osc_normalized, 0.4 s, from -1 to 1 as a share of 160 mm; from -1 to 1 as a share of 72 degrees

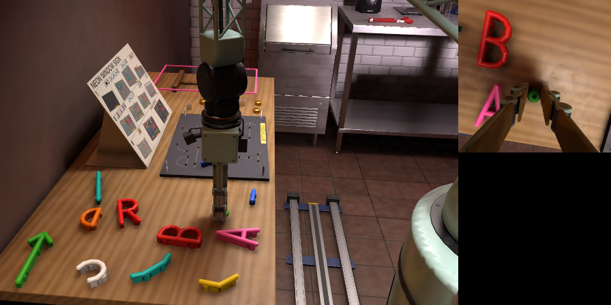R 650 -22 32, 0 0 -100, 78 -63 0, 28. Base. Camera -88 520 694, 70 -53 -48, -60 -80 2

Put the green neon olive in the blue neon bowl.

[0.000, 0.000, 0.049, 0.000, 0.000, 0.000, 0.81, 0.000, 0.000, 0.000]
